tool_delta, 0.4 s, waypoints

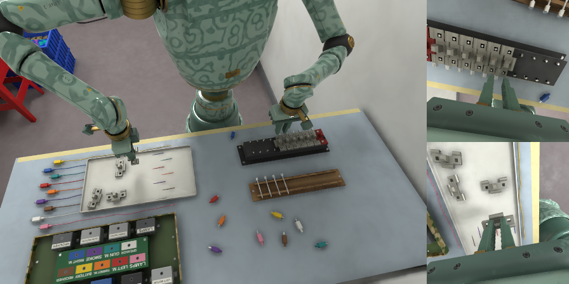R -271 668 379, -1 100 -1, -22 1 97, 11. L 241 690 488, 1 100 0, -98 1 -17, 17. Base. Camera 769, 0 84 54, 100 0 0

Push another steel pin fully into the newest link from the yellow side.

R387488499500500502489 L605524497500500500500
